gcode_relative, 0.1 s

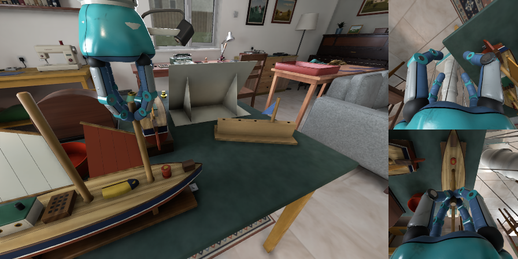R 381 -54 241, 0 2 -100, -64 77 2, 4, tips 0 -9 121, 9 0 122, 0 8 122, -8 0 122. L 320 330 146, 1 0 -100, 100 8 1, 53, tips 0 33 123, 33 0 123, 0 -34 123, -33 0 123. Base. Head -28 32. Camera 154 -42 338, 75 -40 -53, -47 -88 0

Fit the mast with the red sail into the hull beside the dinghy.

T1 G91 G1 X0.0 Y-1.1 Z5.3 A0.0 B0.0 C0.0 S0.0
T1 M100 (thumb) 0.0 -3.0 4.2
T1 M100 (index) 2.9 -0.5 6.1
T1 M100 (middle) 0.0 3.1 7.3
T1 M100 (ring) -3.0 -0.5 6.3
T2 G91 G1 X0.0 Y0.0 Z0.0 A0.0 B0.0 C0.0 S53.3
